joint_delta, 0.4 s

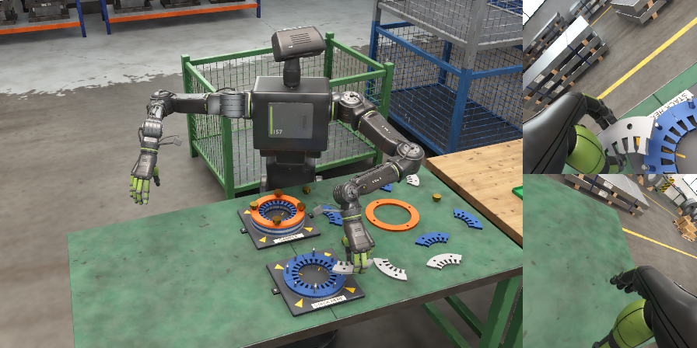R joints 112 114 -108 124 70 -62 23, 334 -483 168, 0 1 -100, 99 -17 0, 96, tips 15 -12 123, 21 106 124, 4 106 125, -13 107 122, -28 104 102. L joints 75 38 -83 89 40 -78 78, 603 215 109, 2 2 -100, -92 -38 -3, 41, tips 15 -16 124, 24 -73 125, 7 -73 125, -10 -42 56, -22 -42 51. Torso joints 443. Base. Camera 1861 49 1217, -84 -8 -53, -8 100 -1

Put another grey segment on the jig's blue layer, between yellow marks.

R500501500502500500500500 L520350498360496488501485t502476495i499512498m500512497r500501501l500500500 B500500500
